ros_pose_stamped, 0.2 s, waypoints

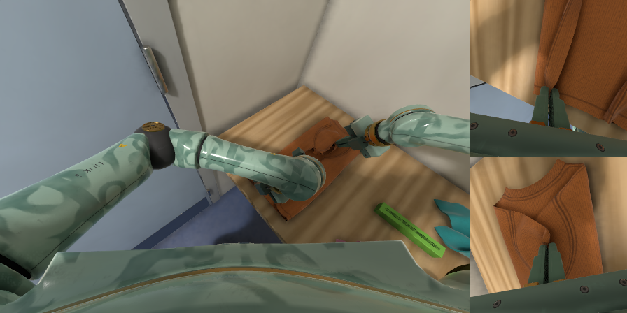R 467 -378 40, 41 11 -90, -74 -53 -41, 3. L 340 -81 27, 32 24 -92, -75 -53 -40, 4. Base. Camera 150 -2 514, 50 -2 -87, -3 -100 0
right_pose: {position: {x: 0.4666, y: -0.3779, z: 0.0396}, orientation: {x: -0.860, y: 0.461, z: -0.159, w: 0.151}}
right_gripper: {position: 0.0028}
left_pose: {position: {x: 0.3402, y: -0.0813, z: 0.0268}, orientation: {x: -0.870, y: 0.448, z: -0.091, w: 0.184}}
left_gripper: {position: 0.0039}
base: {forward: 0.0000, left: 0.0000, turn_left: 0.000}

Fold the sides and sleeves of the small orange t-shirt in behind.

right_pose: {position: {x: 0.4638, y: -0.3801, z: 0.0310}, orientation: {x: -0.858, y: 0.461, z: -0.161, w: 0.157}}
right_gripper: {position: 0.0054}
left_pose: {position: {x: 0.3394, y: -0.0815, z: 0.0242}, orientation: {x: -0.868, y: 0.447, z: -0.097, w: 0.191}}
left_gripper: {position: 0.0024}
base: {forward: 0.0001, left: 0.0000, turn_left: 0.001}
